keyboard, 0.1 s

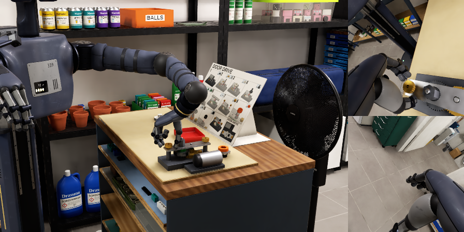R -373 284 910, 0 100 0, 82 0 -58, 96, tips 15 -12 123, 21 106 124, 4 106 125, -13 107 122, -28 104 102. L -18 497 1312, 0 100 0, 90 0 -43, 38, tips 15 -20 124, 24 -73 125, 7 -73 125, -10 -41 66, -21 -39 60. Base. Camera 590, 0 29 96, 100 0 0

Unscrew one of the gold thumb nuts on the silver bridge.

L> x19 thumb 0 -8 0 index 0 8 0 middle 0 8 0
